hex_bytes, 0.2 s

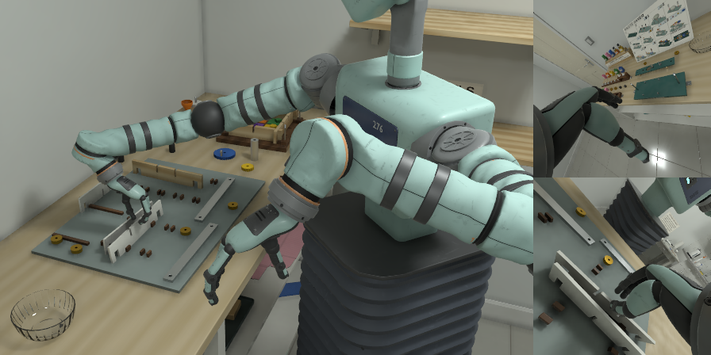R -305 760 1184, 0 100 0, 94 0 -35, 13, tips 13 29 104, 18 54 105, 4 55 105. L -16 466 577, 0 100 0, 91 0 42, 81, tips 13 10 103, 18 -89 104, 3 -90 105. Base. Camera 828, 1 48 88, 100 -2 0

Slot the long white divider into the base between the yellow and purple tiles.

80A7F783C800800800FF480F84D7DF8007BC7EE8067D87F3800800800800800800000800800800800800800800800800800800800
